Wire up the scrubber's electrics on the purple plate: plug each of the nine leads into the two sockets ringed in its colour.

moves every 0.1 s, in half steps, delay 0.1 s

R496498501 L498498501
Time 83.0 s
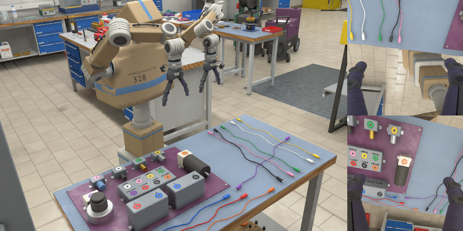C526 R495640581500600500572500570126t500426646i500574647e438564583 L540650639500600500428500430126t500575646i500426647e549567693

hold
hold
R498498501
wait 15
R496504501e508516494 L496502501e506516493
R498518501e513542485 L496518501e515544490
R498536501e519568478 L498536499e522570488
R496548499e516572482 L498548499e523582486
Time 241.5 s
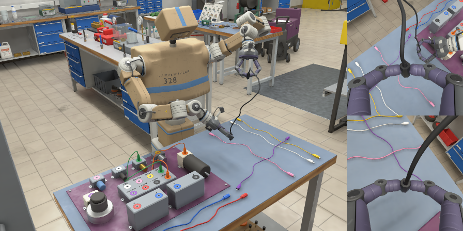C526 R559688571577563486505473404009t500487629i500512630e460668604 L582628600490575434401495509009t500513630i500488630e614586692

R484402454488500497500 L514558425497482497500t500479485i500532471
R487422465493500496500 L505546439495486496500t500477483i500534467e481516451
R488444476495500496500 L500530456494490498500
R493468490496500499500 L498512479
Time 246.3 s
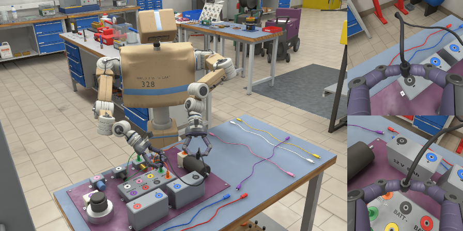C526 R477695527574557465461495408009t500487629i500512631e405661602 L514680515503558419400499496009t500513630i500488630e552619607

R489530495 L495528490486496498500
R494512498499502498500 L499508496t500478484i500533469
R499502504 Lt500481487i500530474
Lt500485490i500526480
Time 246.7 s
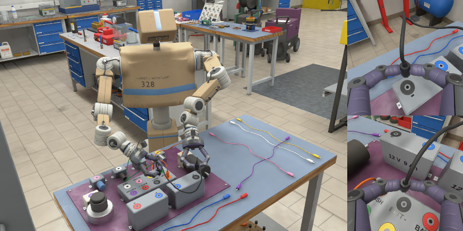C526 R474702525578550463458500409009t500487629i500512631e404664603 L513688511507549413400500492009t500513630i500488630e547627606

Lt500488493i500522485
R501496504 Lt500490494i500519486
hold
L503498503
hold
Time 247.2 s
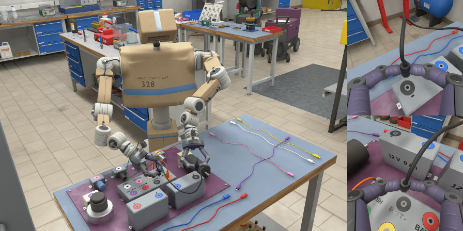C526 R474702525578550463458500409009t500487629i500512631e404664603 L513688511507549413400500492009t500514630i500488630e547627606

hold
hold
R496504507502500507500 L500504508
R491512510504500514500 L498514514501500498500
R488520511506500523500 L497526516503500497500
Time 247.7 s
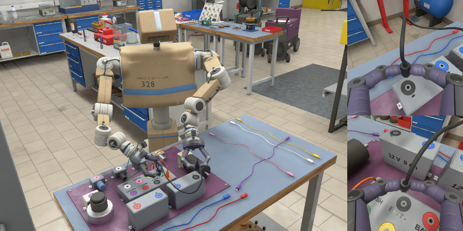C526 R474703525578551464458500409009t500487629i500512631e404664603 L513689511507549413400500492009t500514630i500488630e547627606

R489526509505500526500 L497534516
R493526508503500520500 L499530510502498499500
R496524507 L500520506
R498518506 L501516504
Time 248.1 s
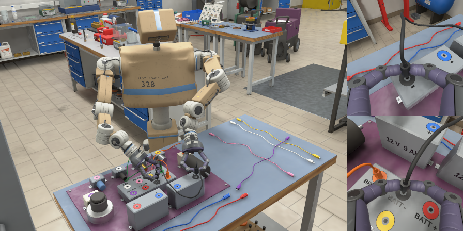C526 R472709526569563465458496409009t500487629i500512631e405662603 L512695514508550414400502491009t500514630i500488630e545630606

R499514504 L501512504
R501508504 L501508502
R501506504502500501500t500524481i500465468 L501506502t500486492i500522484
L501506502t500484490i500525481
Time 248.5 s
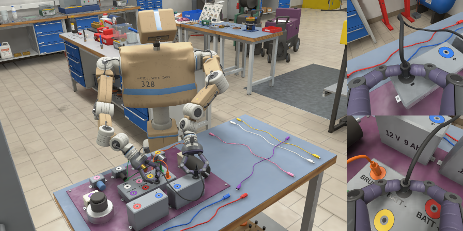C526 R471712526569564465458496409009t500487629i500512630e405662603 L512698514509550414400502491009t500514630i500488630e544632606

R501504504 L503508503t500482488i500528477
R501506504 L503510505t500480486i500530474
R500510506 L503512505t500478484i500533470
R500512506 L503514503t500477483i500534469
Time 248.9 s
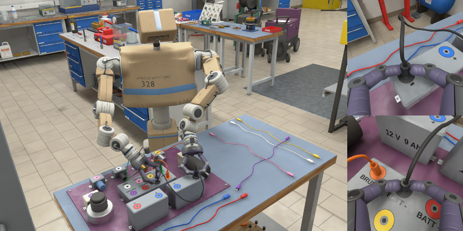C526 R471712526569564466458497409009t500487629i500512631e406661602 L512698514509550414400501491009t500514630i500488630e544633606

R501514504 L503514503
R501516504 L503516503
R501514504 L501514504
R500514506 L501516504
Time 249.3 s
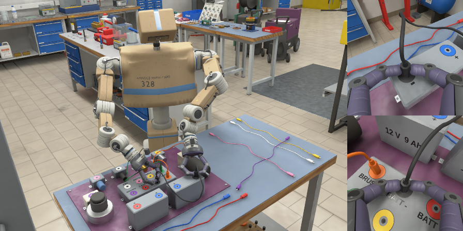C526 R471714526569564466458497409009t500487629i500512630e407660602 L512700514509550414400501491009t500514630i500488630e544634606

R500518506 L501516504
hold
hold
hold
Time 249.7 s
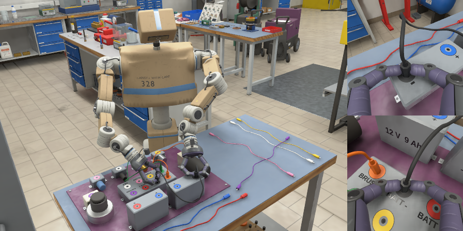C526 R471714526569563465458496409009t500487629i500513630e407660601 L512700514509550414400501491009t500514630i500488630e543635606

Lt500476481i500533471
Rt500524482 Lt500478483i500531474
R501514504t500520486i500469475 L501512504t500489494i500517491
R501510504t500508495i500485490 L501510504t500501500i500501500
R501506504500500500500t500495501i500503499 L501506504500500500500t500503500i500498500
R500500506t500491502i500509500 L501502502t500505500i500496500
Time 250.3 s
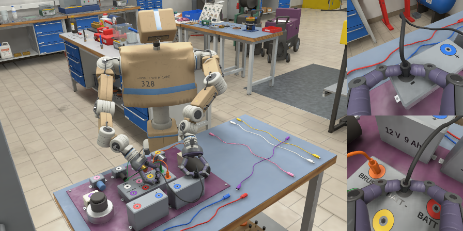C526 R471714526569564466458496409009t500487629i500512630e407660601 L512700514509550414400502491009t500514630i500488630e543635606

R495490509501500502500t500491502i500511501 L502484509502500501500t500508500i500491500
R490472514503500505500 L499472518508500500500t500508501i500491501
R475452522505498510500t500499500i500503501 L499456533518500503500t500503500i500494500
R461436526508498517500 L495442544528500504500i500498500
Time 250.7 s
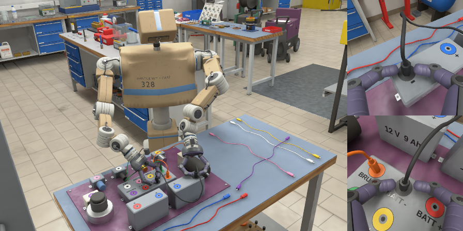C526 R470713527568566466458497409027t500477631i500521630e405662602 L512699515509552415400502491025t500522630i500481630e545632606

R450422529510498522500i500499500 L497426553537500502500t500498500
R445418530512498524500i500499500 L496422557541500504500
R453428526510498522500 L497434551537498502500
R465438519507498519500e477424470 L498446543530498503500
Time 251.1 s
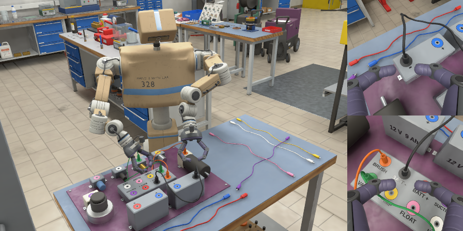C526 R461700532558576471459496409027t500478630i500521631e400658600 L511687524507570429400501492026t500522630i500479630e548620606

R472450519508498515500e462412472 L496456534525500501500
R471456521507496512500e459410476 L499458533522498504500
R479456521496476507500e464430487 L503458534519490514500
R491456522480450503500e466444494 L508456536515478525500e518472509
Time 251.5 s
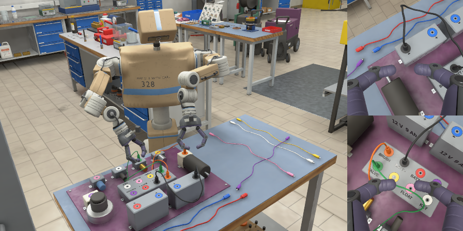C526 R454689535550583475461496408026t500478630i500521631e393643596 L510678532506582442400501491026t500522630i500479630e546612607

R505458524471434500500e470454497 L518464532512466537500e537476509
R515462527467432499500e475456499 L526476531509456542500e552480513
R523468530467434499500e481460501 L533488530509452542500e555494510
R526468533463432498500e483458501 L533490530511450541500e552496513
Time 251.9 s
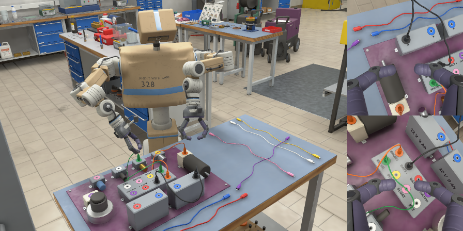C526 R454682539557580482499479402026t500478630i500521631e386634595 L513671538498586450407480470026t500522630i500479630e554607609

R525472536463432498500e487464500 L533492530511448541500e550500513
R524474538463436498500e496476501 L533494530512448539500e549498517
R524478538463436498500e502484499 L532496532512448537500e551498519
R526478541464436496500 L532496534514448537500
